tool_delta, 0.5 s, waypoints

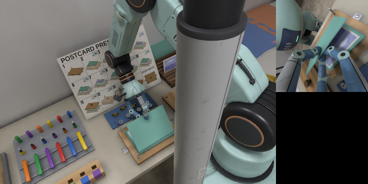R -27 665 464, 36 70 -61, -37 71 60, 0, tips 0 -10 147, 6 4 146, -6 4 146. Base. Camera 1559, -6 75 66, 100 8 0

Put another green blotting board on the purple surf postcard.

R500541516500500500500t500512494i487491492m513491491 B500500500
